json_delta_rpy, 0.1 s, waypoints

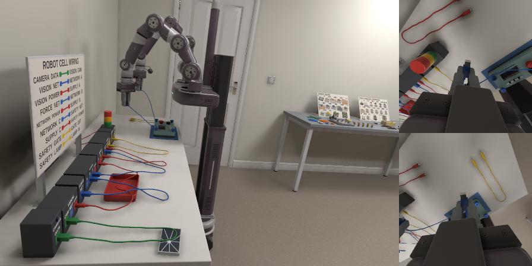R 368 -158 1057, 1 -2 -100, -44 -90 1, 15. L 420 96 1001, 0 -1 -100, -77 -64 0, 15. Base. Camera 236 1597 1322, -17 -94 -29, -98 14 12

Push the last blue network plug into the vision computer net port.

{"right": {"position": {"x": -12.6, "y": 52.3, "z": 0.0}, "rotation": {"roll": 0.7, "pitch": 0.2, "yaw": 8.0}, "grip": 0.01}, "left": {"position": {"x": -12.6, "y": 52.3, "z": 30.0}, "rotation": {"roll": 0.2, "pitch": 0.5, "yaw": 7.5}, "grip": 0.00}, "base": {"forward": -0.1, "left": -0.2, "turn_left": 0.0}}
